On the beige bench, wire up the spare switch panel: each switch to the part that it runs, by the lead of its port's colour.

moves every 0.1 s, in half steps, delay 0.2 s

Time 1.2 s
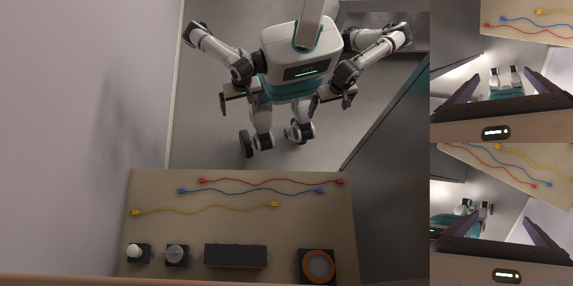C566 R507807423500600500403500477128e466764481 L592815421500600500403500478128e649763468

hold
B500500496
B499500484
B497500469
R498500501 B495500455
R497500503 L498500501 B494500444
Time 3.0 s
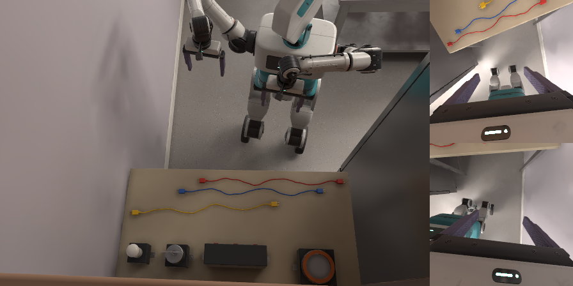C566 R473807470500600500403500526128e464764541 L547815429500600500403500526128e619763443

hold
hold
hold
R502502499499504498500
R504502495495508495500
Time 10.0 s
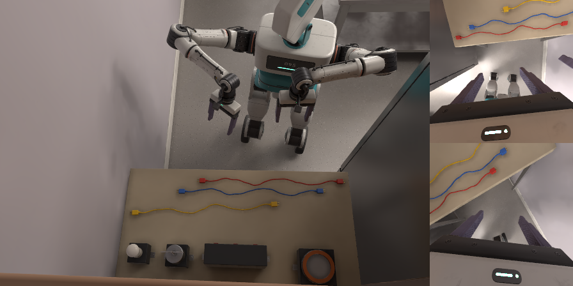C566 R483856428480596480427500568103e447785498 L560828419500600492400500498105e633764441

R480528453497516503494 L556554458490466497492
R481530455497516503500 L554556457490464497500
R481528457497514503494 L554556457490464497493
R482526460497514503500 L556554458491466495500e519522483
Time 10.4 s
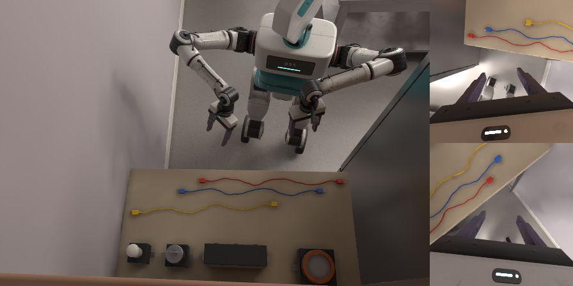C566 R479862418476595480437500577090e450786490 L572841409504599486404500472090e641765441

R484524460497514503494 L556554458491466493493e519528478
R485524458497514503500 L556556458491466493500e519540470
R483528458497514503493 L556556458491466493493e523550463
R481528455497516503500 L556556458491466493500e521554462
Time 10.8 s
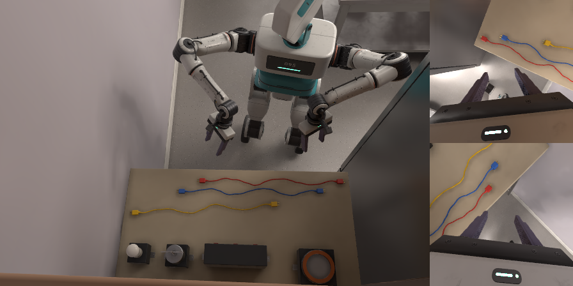C566 R475868409471594482446500584078e453788482 L584853400512597481415500447076e645770438

R480528453497516503493e518530459 L554556457491466493493e516550467
R480530453497516503500e518536459 L554554457492466492500e511548470
R480530455497516503492 L554554457494466492493e508548473
R481530451498516506500 L556556458494466492500e507550475
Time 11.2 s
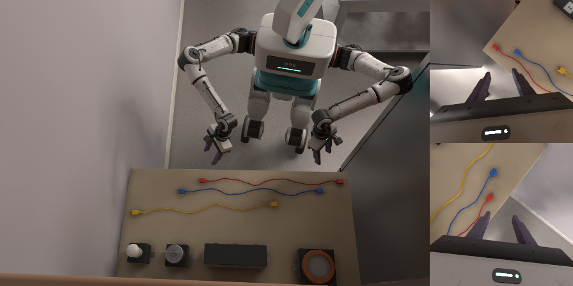C566 R471874399467593484456500590064e458793473 L596865391522596480432500427062e649781430

R481532449498518506493 L555556459494466490494e505552474
R481532451497518503500 L553554461494468490500e500550477
R480530455497516503497 L548548464496470493497e500550479
R485522465497512503500 L537536471496476493500e500538485
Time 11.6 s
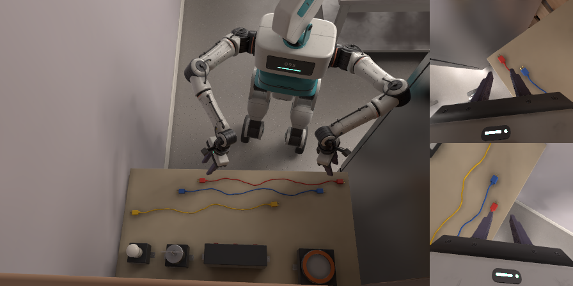C566 R467881388462592488468499595049e465799463 L609878381533593483453500412049e651792424

R492512477497506503500 L526526480497484495500e496522491
R494506490499502502500 L513514491e497508497
hold
hold
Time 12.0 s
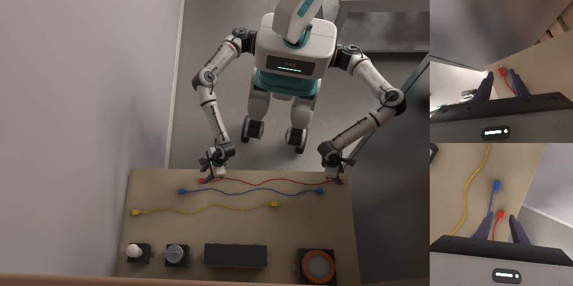C566 R463886381459591491478500597046e471806457 L617886375540591488470500405046e650800421

L500498500500500500500
hold
hold
hold
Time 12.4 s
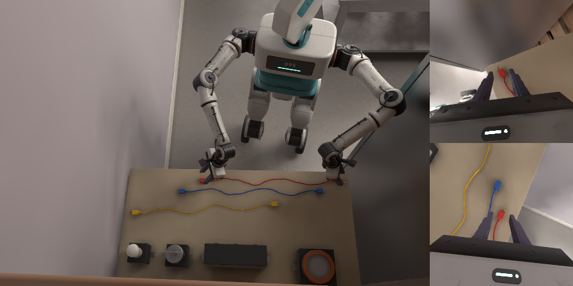C566 R463887380459591491478499597046e472806457 L618887374540591488471500404046e650800421

R496514499500500500491 L502514501500500500491
R492528498 L506528500
R492536498 L506536500
R496534499 L502534499
R498530499 L500530500e505526495
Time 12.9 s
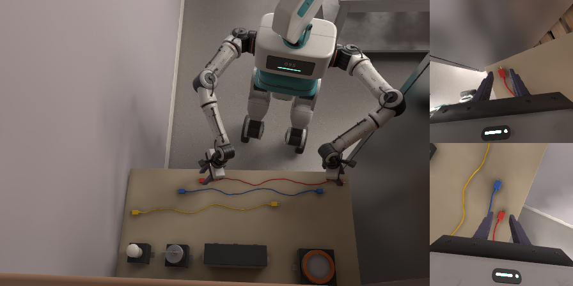C566 R462889380459591491478500598046e472808456 L618889374541591488471500404045e650802420

R500524500 L499526502e507528496
R500514500 L502514501e505518497
Le501506498
L500500500
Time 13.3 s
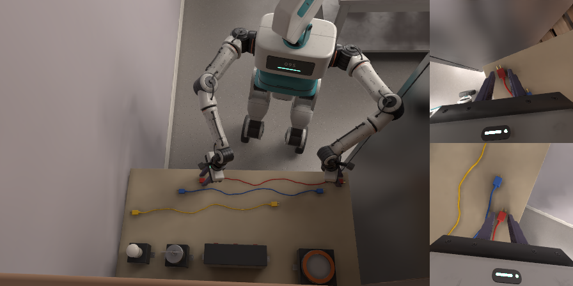C566 R461896380459591491478499598037e472812455 L618896374541591488471500404037e650807419

R500500500500500500463 L500500500500500500463
hold
L500500500
hold
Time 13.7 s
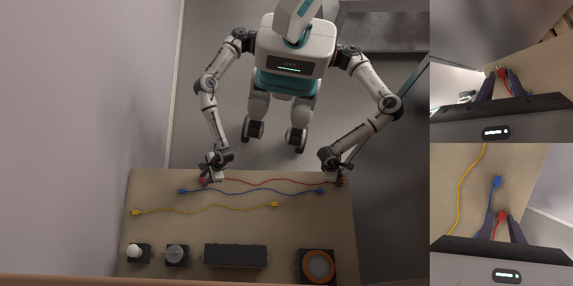C566 R461897380459591491478499598037e472812455 L618897374541591488471500404037e651808419

hold
hold
hold
hold
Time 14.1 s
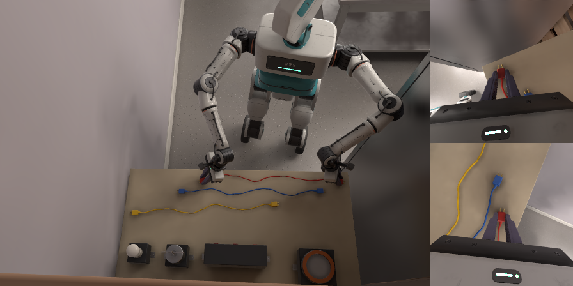C566 R461897380459591491478499598021e472812455 L618897374541591488471500404021e651808419

R500482500 L500482500
R500462500 L500462500
R500442500 L500442500
R500432500 L500434500
R500440500 L500440500
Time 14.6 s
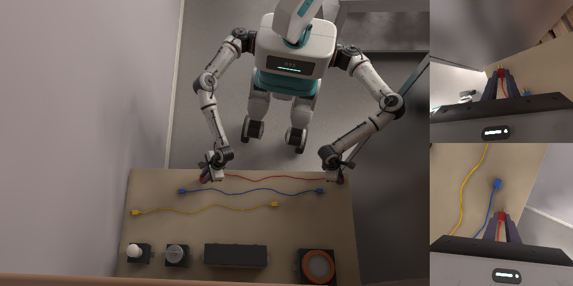C566 R461891380459591491478499597021e471810456 L619891374541591488471500404020e651806420

R499458502e503474505 L502456501e502476509
R502478501 L502478501
R502492501
hold
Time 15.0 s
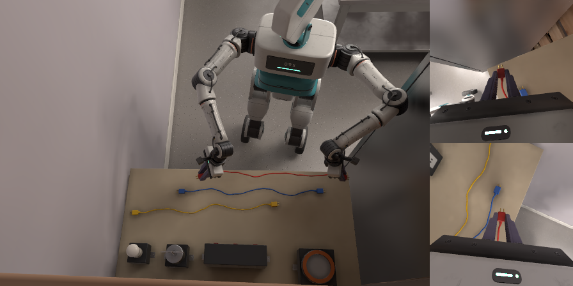C566 R461880380459591491478500598021e471804458 L618880374540591488471500404020e653801422

hold
hold
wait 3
B500500495
B500500487
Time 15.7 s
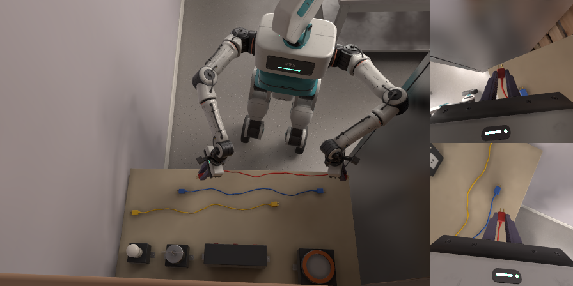C566 R461880380459591491478499598021e472803458 L618880374541591488471500404020e653800422

B500500476
R498500501 L498498499 B500500465
B500500456
L498500499 B500500447
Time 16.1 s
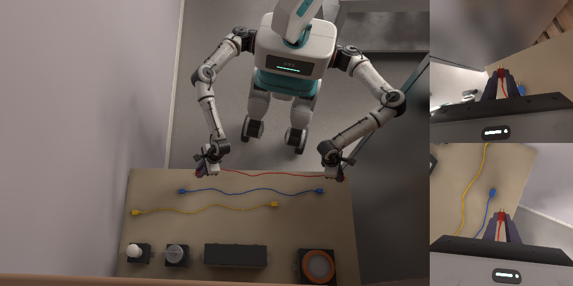C566 R456880384458591493482499598021e469803461 L613880373540591486467500406020e649800419

L498500499 B500500440
R498500501 B500500433
B500500428
L498500501 B500500425
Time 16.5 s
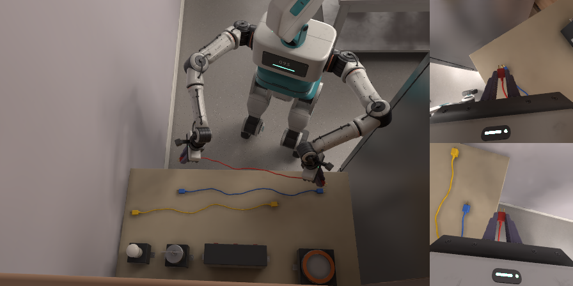C566 R437880404458591499497499600021e461803478 L589880368538591480453500412020e632800408

R500498500500502500500 B500500422
L500500500499502502500 B500500421
B500500421
R501500502 B500500424
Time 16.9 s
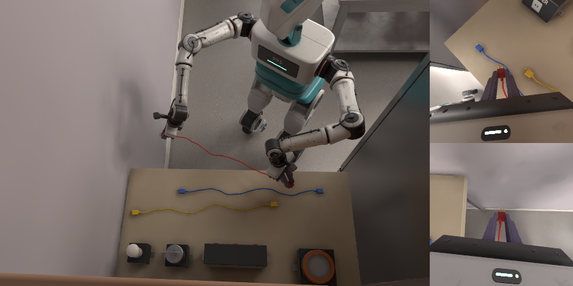C566 R414880438459591509520500598021e455803504 L555880368532591472434501425020e605800397

B500500427
R500500500 B500500431
B500500437
B500500445
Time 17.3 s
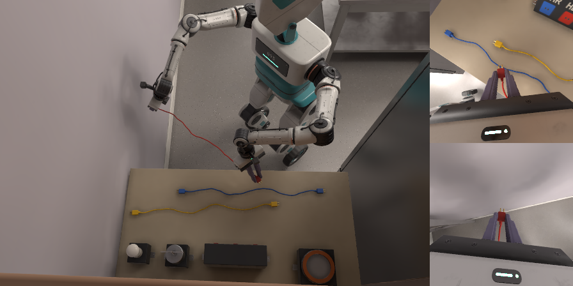C566 R400880477462591518543500590021e455803532 L520880376524591466418500443020e576800392

R501500498 B500500453
L502500499 B500500462
R501500498 B500500472
R501498498 B500500482
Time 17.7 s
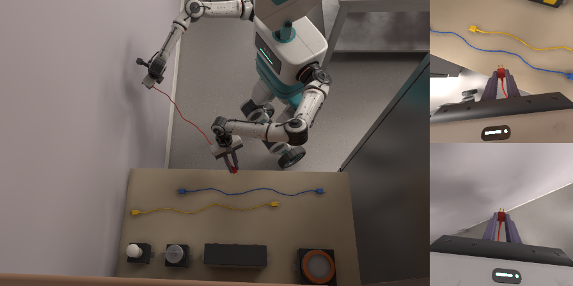C566 R395880507466591524558500582021e459803552 L496880387518591462409500458020e554800394

L501500498500498500500
R501500496500498500500 L502500499 B503500503
L502500499 B508500514
B513500525
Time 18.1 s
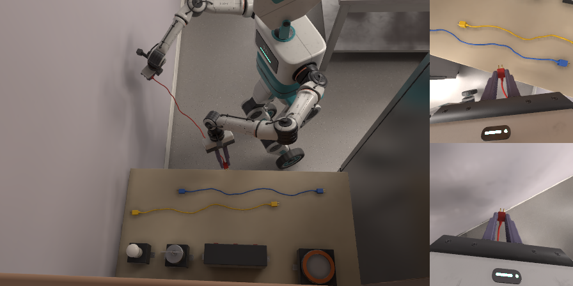C566 R395880518467591527563500578021e461803558 L489880392516591461407500463020e547800395

B519501535
R499500498 L501500498 B524501544
B529501553
R501500498 L502502499 B533502561
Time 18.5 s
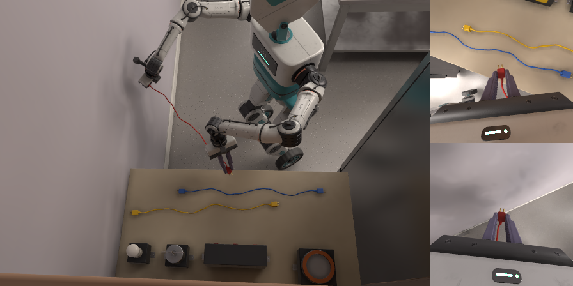C566 R391880503465591524556500583021e454803548 L493879384518591462410500456020e551800391

R501500498 B537502567
B540503572
L501500498 B541503575
R501500498 B542503578
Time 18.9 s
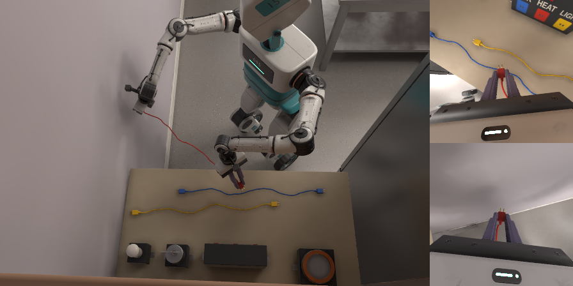C566 R384880463462591517541500591021e438803519 L507880365525591466419500441020e563800382

B543503579
B543503579
B542503576
B539503572
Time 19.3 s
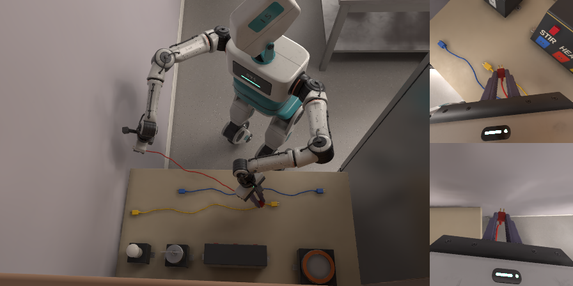C566 R387880411459591508518500598021e426804478 L529880344532591473436500424020e579800374

B537503568
R499498502 B533502562
B529501554
B525501546
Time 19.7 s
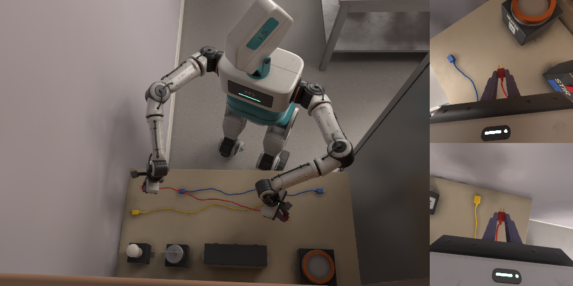C566 R400880363458591499496499600021e424804438 L553880330537591481454500411020e596800371

L498498501 B520501537
R499500502 B514500526
B509500516
R495498505 L498498501
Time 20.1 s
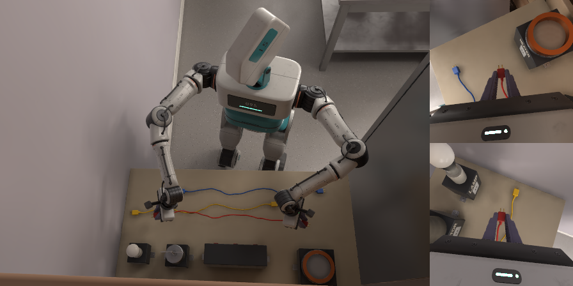C566 R414880335459591493481499598021e427803412 L571880324540591486468500405020e607800370

hold
hold
hold
L500500500
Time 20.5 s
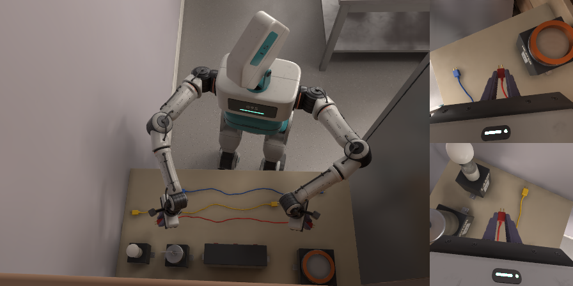C566 R417880330459591491479500598021e427803407 L574880323540591488470500405020e609800370

hold
hold
hold
hold
